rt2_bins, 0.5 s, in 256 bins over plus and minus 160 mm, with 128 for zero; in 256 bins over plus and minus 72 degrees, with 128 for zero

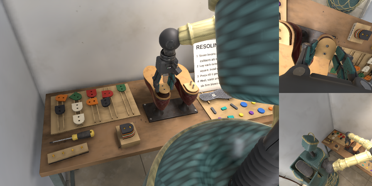R 607 -213 216, 0 0 -100, 15 99 0, 58. Base. Camera 2 204 822, 66 -32 -67, -41 -91 3

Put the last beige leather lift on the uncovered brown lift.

0 128 128 117 128 128 128 137 128 128 128
